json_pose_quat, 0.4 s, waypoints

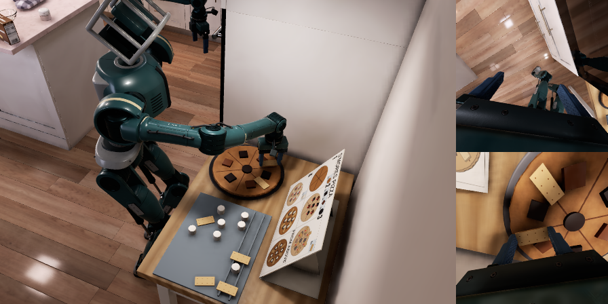R 568 -74 52, 0 0 -100, -98 -22 0, 62. L 221 444 264, 1 0 -100, 52 -85 0, 110. Base. Camera 459 -1181 1176, -4 71 -70, 100 8 3
{"right": {"position": [0.568, -0.074, 0.052], "rotation": [0.002, 0.780, -0.625, -0.001], "gripper": 0.062}, "left": {"position": [0.221, 0.444, 0.264], "rotation": [0.000, -0.962, -0.272, -0.004], "gripper": 0.110}, "base": [0.000, 0.000, 0.000]}

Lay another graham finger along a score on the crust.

{"right": {"position": [0.574, -0.074, 0.042], "rotation": [0.001, 0.785, -0.619, -0.002], "gripper": 0.061}, "left": {"position": [0.220, 0.444, 0.264], "rotation": [-0.002, -0.963, -0.270, -0.002]}}
